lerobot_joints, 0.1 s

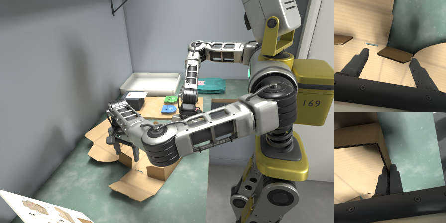R joints 90 14 -112 111 74 -52 24, 336 57 57, 6 31 -95, -98 21 0, 3. L joints 77 33 -84 76 79 -85 -59, 529 185 75, 1 0 -100, 98 -21 1, 81. Torso joints 472. Base. Camera 142 763 643, 29 -82 -50, -95 -30 -6
{"right_j1.pos": 90.0, "right_j2.pos": 14.1, "right_j3.pos": -112.0, "right_j4.pos": 111.1, "right_j5.pos": 74.0, "right_j6.pos": -52.2, "right_j7.pos": 24.3, "right_grip.pos": 2, "left_j1.pos": 76.7, "left_j2.pos": 32.8, "left_j3.pos": -84.2, "left_j4.pos": 76.1, "left_j5.pos": 79.4, "left_j6.pos": -85.5, "left_j7.pos": -59.2, "left_grip.pos": 73, "t1.pos": 471.7, "forward.pos": 0.0, "left.pos": 0.0, "turn_left.pos": 0.0}

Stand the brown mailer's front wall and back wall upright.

{"right_j1.pos": 89.5, "right_j2.pos": 13.8, "right_j3.pos": -112.3, "right_j4.pos": 110.5, "right_j5.pos": 73.6, "right_j6.pos": -52.1, "right_j7.pos": 24.6, "right_grip.pos": 0, "left_j1.pos": 77.7, "left_j2.pos": 36.0, "left_j3.pos": -84.3, "left_j4.pos": 81.9, "left_j5.pos": 80.4, "left_j6.pos": -86.9, "left_j7.pos": -56.6, "left_grip.pos": 73, "t1.pos": 472.0, "forward.pos": 0.0, "left.pos": 0.0, "turn_left.pos": 0.0}
